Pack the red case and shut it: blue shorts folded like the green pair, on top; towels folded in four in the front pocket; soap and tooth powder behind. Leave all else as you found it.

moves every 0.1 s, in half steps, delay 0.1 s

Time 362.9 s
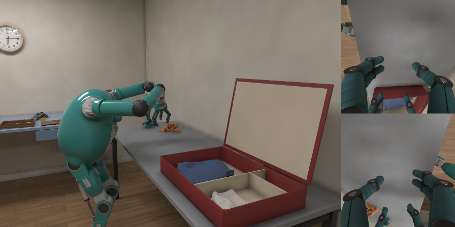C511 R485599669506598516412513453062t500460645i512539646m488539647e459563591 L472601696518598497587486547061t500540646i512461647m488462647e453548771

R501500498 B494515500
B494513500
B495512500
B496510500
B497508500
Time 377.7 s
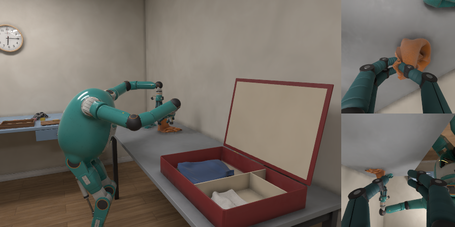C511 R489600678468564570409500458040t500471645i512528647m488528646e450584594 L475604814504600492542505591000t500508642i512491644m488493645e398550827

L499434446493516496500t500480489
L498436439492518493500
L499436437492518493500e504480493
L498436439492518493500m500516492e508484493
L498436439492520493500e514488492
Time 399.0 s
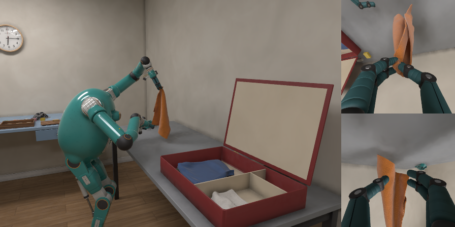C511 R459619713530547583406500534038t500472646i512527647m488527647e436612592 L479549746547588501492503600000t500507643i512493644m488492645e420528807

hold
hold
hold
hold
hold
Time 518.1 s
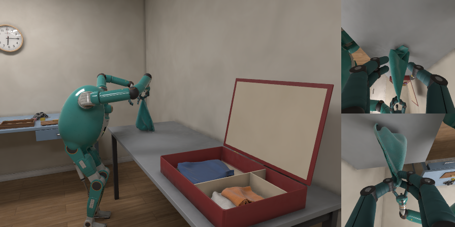C511 R437574813476581553409499460000t500494642i512506644m488506644e430554716 L408600885526579444593494536039t500529645i512472647m488472647e324535894

hold
R500498500
hold
hold
hold
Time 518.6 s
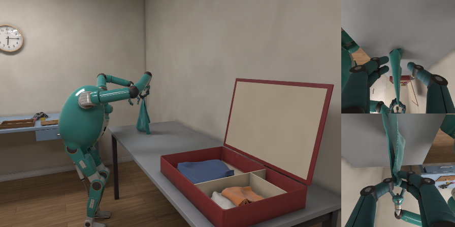C511 R437573812476582552410500457000t500495642i512506644m488506644e430553715 L408600885526579444593494536039t500529645i512472647m488472647e324535894

hold
hold
hold
hold
hold
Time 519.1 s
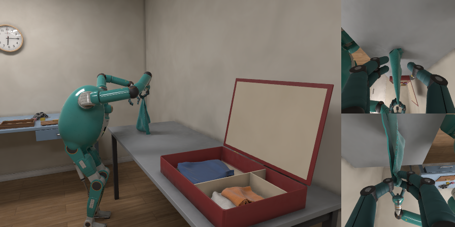C511 R437573812476582552410500457000t500495642i512506644m488506644e430553715 L408600885526579444593494536039t500529645i512472647m488472647e324535894

hold
hold
hold
hold
hold
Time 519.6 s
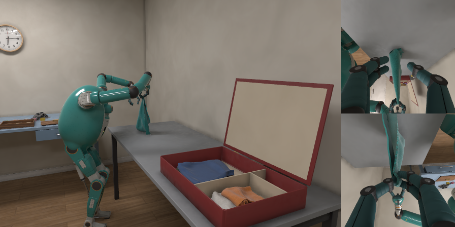C511 R437573812476582552410500457000t500495642i512506644m488506644e430553715 L408600885526579444593494536039t500529645i512472647m488472647e324535894

hold
hold
hold
hold
hold
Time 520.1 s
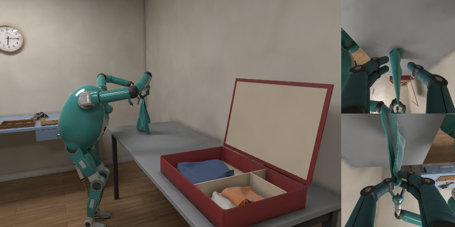C511 R437573812476582552410500457000t500495642i512506644m488506644e430553715 L408600885526579444593494536039t500529645i512472647m488472647e324535894

hold
hold
hold
hold
hold
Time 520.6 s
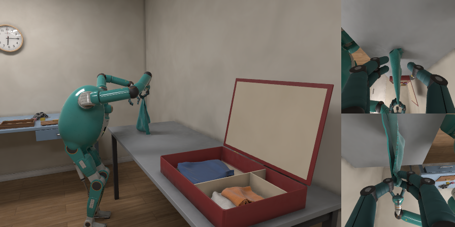C511 R437573812476582552410500457000t500495642i512506644m488506644e430553715 L408600885526579444593494536039t500529645i512472647m488472647e324535894

hold
R501486489491494492500 L498498487497500501500t500501500m500499500
R501474478484488484500 L496498475496498500500i500499500
R499466474480486482500 L494496471495496497500
R500468472480486482500 L494498471495496497500t500501500m500499500
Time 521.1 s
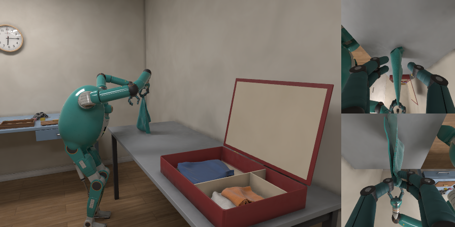C511 R437568808480588542413503451000t500495642i512506644m488506644e428547718 L408600881528577443592495538041t500529645i512472647m488472647e322534893

R500466472479486481500 L495496469494498499500i500499500
R500468472479486481500e481450512 L496496470494498499500t500501500m500499500
R499468474480486482500e481452512 L495496472492496498500
R499468474480486482500e481456512 L494498471492496498500t500501500i500499500m500499500
R500470472480486482500 L495498469494498499500
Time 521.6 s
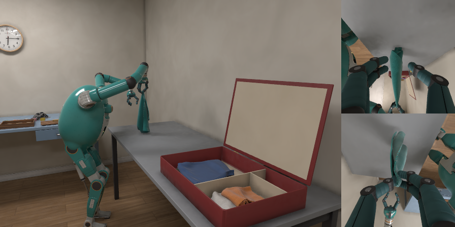C511 R437560800492597523421507439000t500495642i512506644m488506644e424534721 L406599873531573439591496541043t500530645i512471647m488471647e319534891

R500468472480486482500 L495498469494498499500i500499500m500499500
R499466474479486481500e476454509 L494496471495498497500
R499470474479486481500e472448505 L494498471494496499500t500501500i500499500m500499500e493498496
R501476470481486480500e474452492 L495496472494496499500e486504497
R504486468485486482500e481460485 L494498471494498499500i500499500m500499500
